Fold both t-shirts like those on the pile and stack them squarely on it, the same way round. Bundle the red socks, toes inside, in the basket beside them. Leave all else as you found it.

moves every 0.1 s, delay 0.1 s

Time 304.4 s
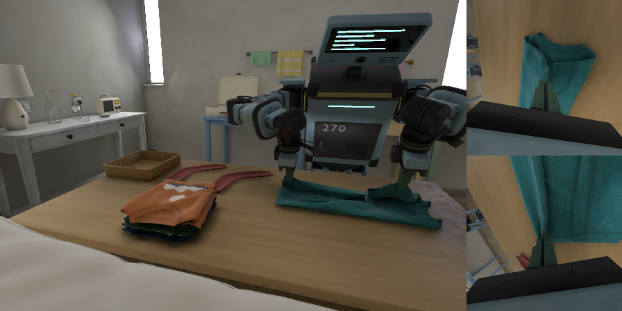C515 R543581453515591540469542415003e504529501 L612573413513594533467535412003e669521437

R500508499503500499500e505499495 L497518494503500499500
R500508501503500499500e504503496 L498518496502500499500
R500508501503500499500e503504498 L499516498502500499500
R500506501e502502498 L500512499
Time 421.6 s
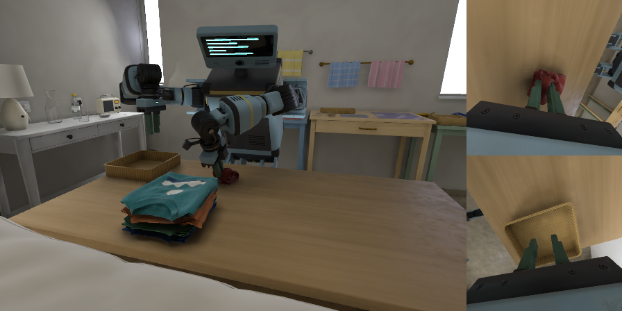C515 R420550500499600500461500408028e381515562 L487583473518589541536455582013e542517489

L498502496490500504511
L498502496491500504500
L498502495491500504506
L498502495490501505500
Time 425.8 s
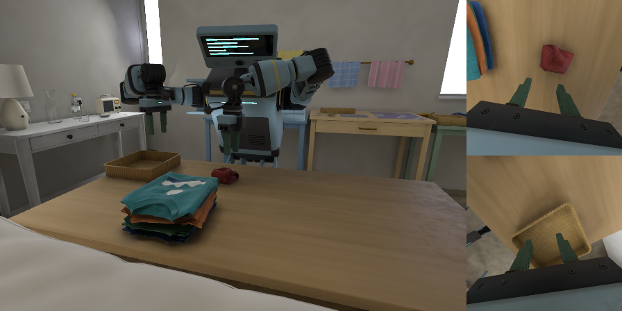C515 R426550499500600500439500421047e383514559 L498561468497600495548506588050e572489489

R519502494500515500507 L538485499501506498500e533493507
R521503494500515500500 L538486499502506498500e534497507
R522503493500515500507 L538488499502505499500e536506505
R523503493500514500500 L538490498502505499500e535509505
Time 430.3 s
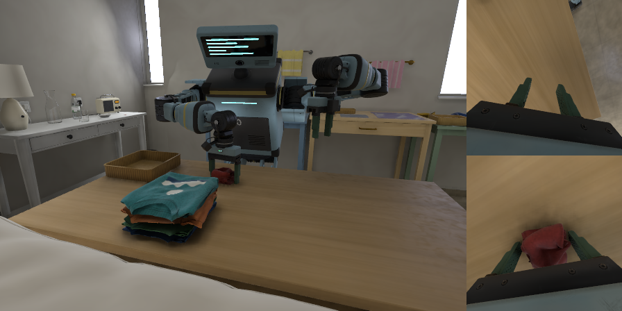C515 R489590475500600500414500550092e430529524 L572548466500600500585500553050e634504511

hold
hold
R500500500500500500495
hold
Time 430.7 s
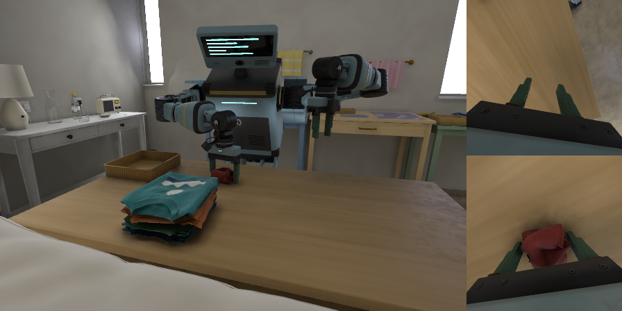C515 R489590475500600500414500550081e430529524 L572548466500600500585500553050e634504511

hold
hold
R500500500500500500494
hold
hold
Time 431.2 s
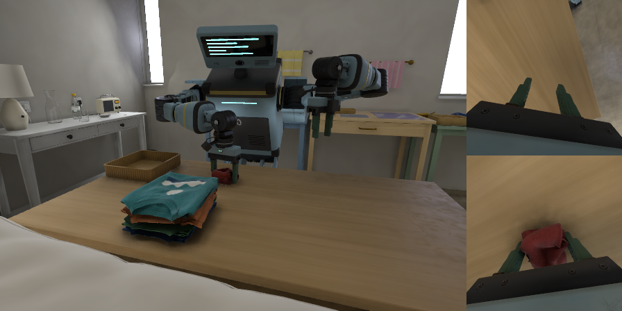C515 R489590475500600500414500550075e430529524 L572548466500600500585500553050e634504511

hold
R500500500500500500490
R500500500500500500490
R500500500500500500504
hold
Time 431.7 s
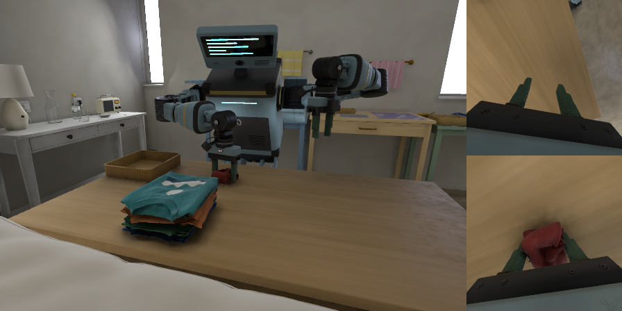C515 R489590475500600500414500550069e430529524 L572548466500600500585500553050e634504511

R500500500500500500492
hold
hold
R500500500500500500503
R500500500500500500496
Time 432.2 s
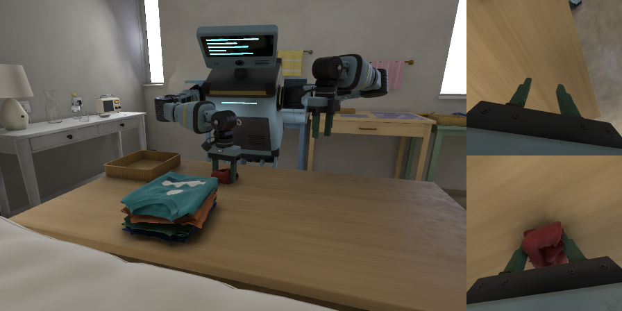C515 R489590475500600500414500550061e430529524 L572548466500600500585500553050e634504511

hold
R500500500500500500495
hold
R500500500500500500493
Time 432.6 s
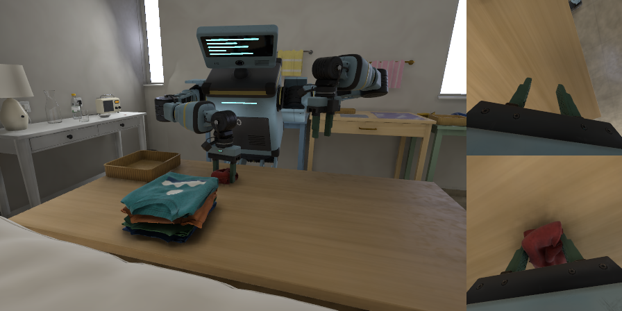C515 R489590475500600500414500550057e430529524 L572548466500600500585500553050e634504511

hold
R500500500500500500503
hold
R500500500500500500490
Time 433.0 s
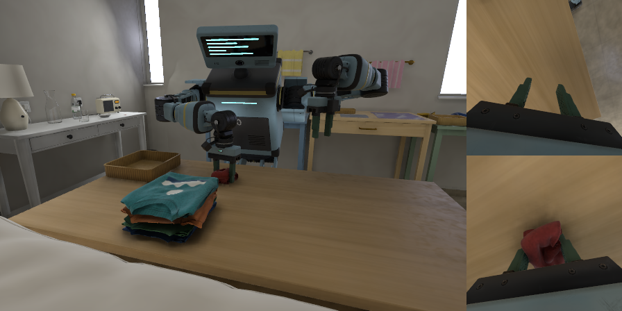C515 R489590475500600500414500550053e430529524 L572548466500600500585500553050e634504511

R500500500500500500490
hold
R500500500500500500504
R500500500500500500497
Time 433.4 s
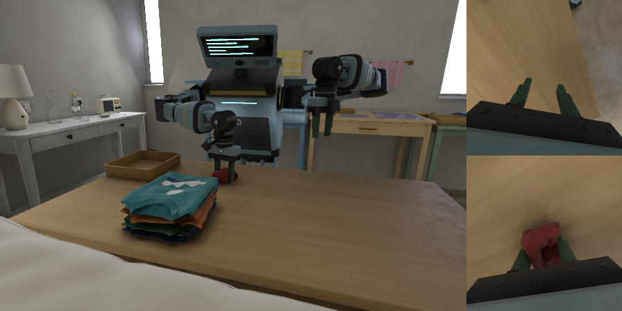C515 R489590475500600500414500550044e430529524 L572548466500600500585500553050e634504511

hold
hold
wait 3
R500500500500500500497
R500500500500500500494
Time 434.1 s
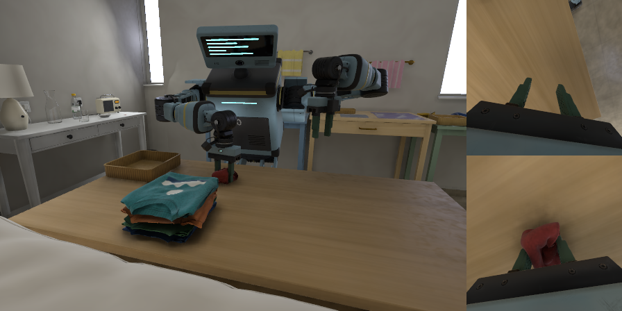C515 R489590475500600500414500550041e430529524 L572548466500600500585500553050e634504511

hold
hold
hold
R500498500
R499494501
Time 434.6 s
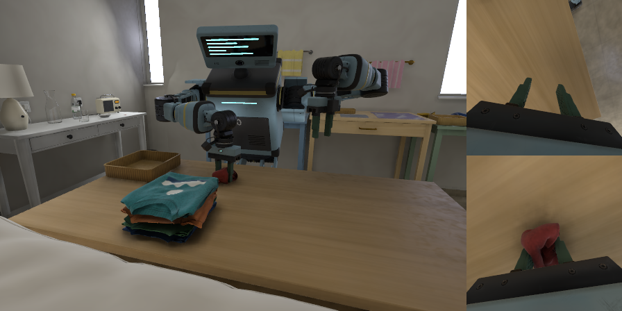C515 R489590475500600500414500550035e430529524 L572548466500600500585500553050e634504511

R499490501
R499487501501500500500
R498485501501500500503
R498485501
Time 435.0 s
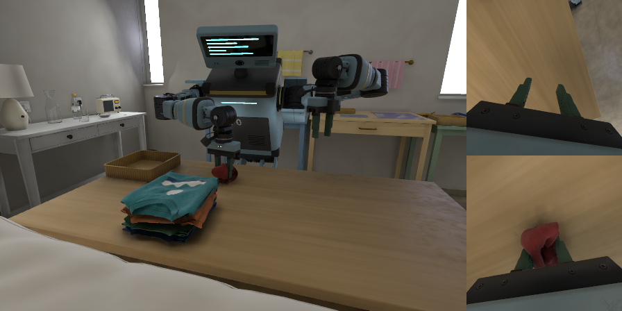C515 R488585476500600500414500550037e430527524 L572548466500600500585500553050e634504511

R498486501500500500497
R497486501
R496485502
R496486502
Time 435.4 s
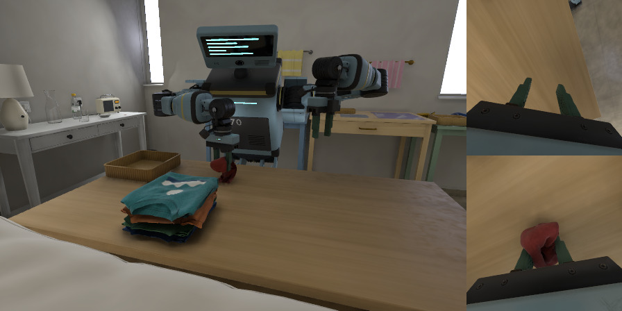C515 R487578476500600500414500550035e428523525 L572548466500600500585500553050e634504511

R496488502
R497490501
R498492501
R499495501
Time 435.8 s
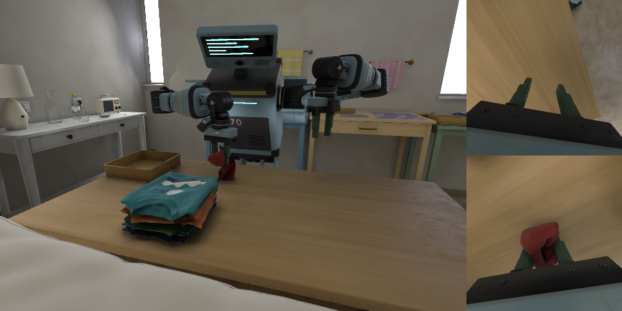C515 R485574477500600500414500550035e427521525 L572548466500600500585500553050e634504511

hold
hold
hold
hold
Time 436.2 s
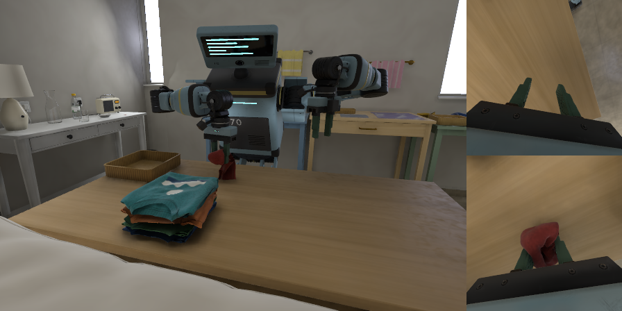C515 R485573477500600500414500550035e426521525 L572548466500600500585500553050e634504511

R500500500
hold
hold
hold
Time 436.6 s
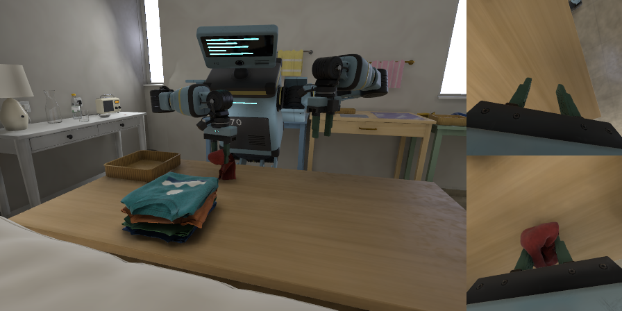C515 R485573477500600500414500550035e426521525 L572548466500600500585500553050e634504511

hold
R500500500500500501497
R500500500500500501508
R500499500500500500500
hold
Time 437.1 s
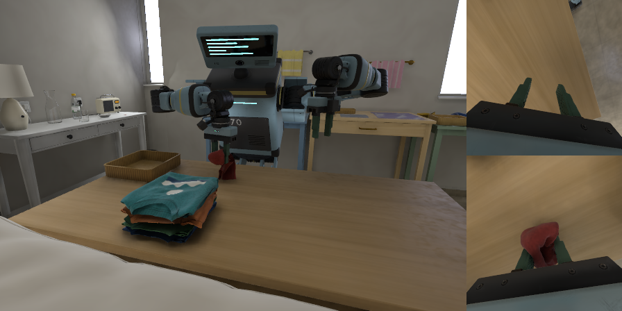C515 R485573477499600500414499550033e427521525 L572548466500600500585500553050e634504511

hold
R500500500500500500497
hold
hold
hold
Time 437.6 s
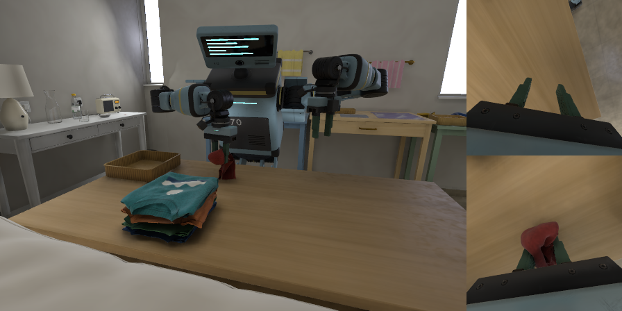C515 R485573477500600500414499550031e427520525 L572548466500600500585500553050e634504511

R500500500500500500497
hold
hold
hold
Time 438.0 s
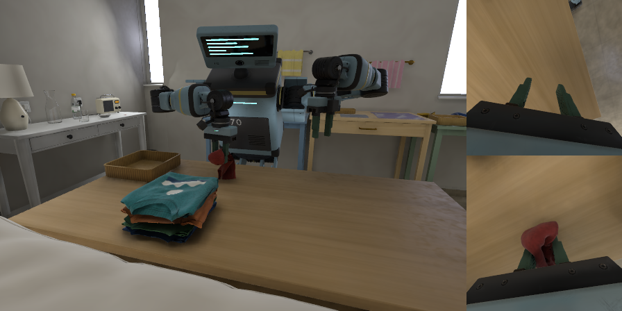C515 R485573477500600500414499550028e427521525 L572548466500600500585500553050e634504511

hold
hold
R498495501
R495488501
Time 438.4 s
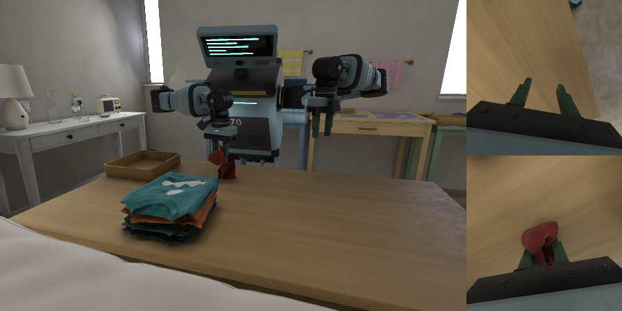C515 R485573477500600500414499550028e427521525 L572548466500600500585500553050e634504511

R491479502e491486504
R487475503
R485476504
R483480504
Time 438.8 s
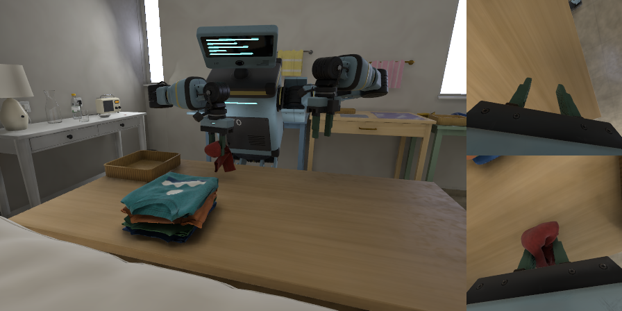C515 R481565478500600500414500550028e423516527 L572548466500600500585500553050e634504511

R482486505500499499500
R480490505
R477493505500499500500
R475494505500498500500
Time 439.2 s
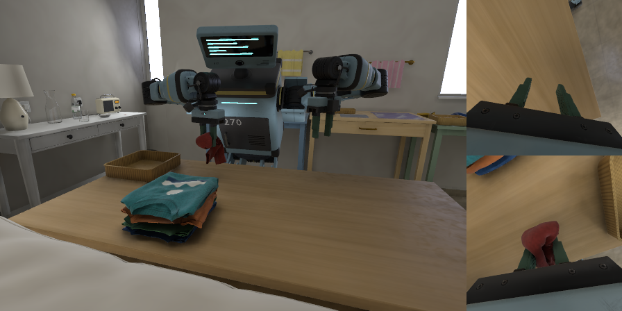C515 R473558480501600500413501550028e416513530 L572548466500600500585500553050e634504511

R473495505500498500500e481496511
R472495505
R471496506500498500500
R470498506
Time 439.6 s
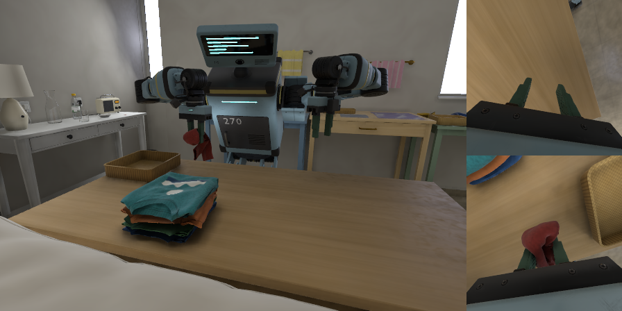C515 R462555483501600499412501548028e407512535 L572547466500600499585501553050e634503511

R470497505500498500500
R470497505
R470498506501499500500
R471499505501498500500
